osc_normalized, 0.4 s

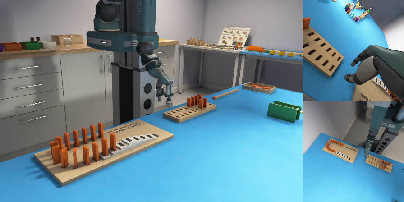R 70 418 90, 5 2 -100, -1 100 2, 17, tips 15 24 124, 15 69 126, 6 43 74. Base. Camera 837 1148 433, -65 -69 -31, -73 68 2

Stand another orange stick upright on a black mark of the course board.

[0.000, 0.000, 0.000, 0.000, 0.000, 0.000, 0.64, 0.000, 0.000, 0.000, 0.000, 0.000, 0.000, 0.000, 0.000, 0.000, -0.650, -0.001, 0.002]
